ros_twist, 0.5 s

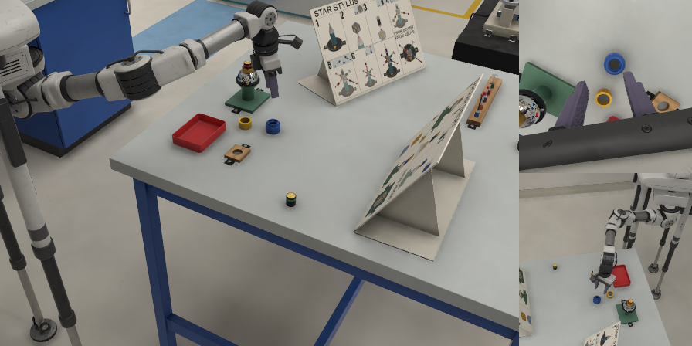R 782 -369 135, 14 -6 -99, -50 -86 -2, 46. Base. Camera -259 -1387 978, 55 56 -62, 72 -70 1

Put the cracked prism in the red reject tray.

twist: {linear: {x: 0.067, y: 0.192, z: 0.078}, angular: {x: -0.17, y: -0.36, z: 0.22}}
gripper: {position: 0.046}
cmd_vel: {linear: {x: 0.000, y: 0.000}, angular: {z: 0.000}}
